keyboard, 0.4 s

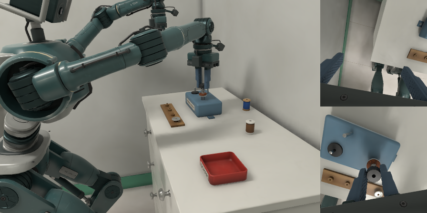R 145 258 893, 0 100 -1, 69 0 -72, 25. L -6 126 1180, 0 100 0, 19 0 -98, 110. Base. Camera 371, -2 35 94, 100 7 0

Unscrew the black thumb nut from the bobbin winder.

R> w1 e23 z15
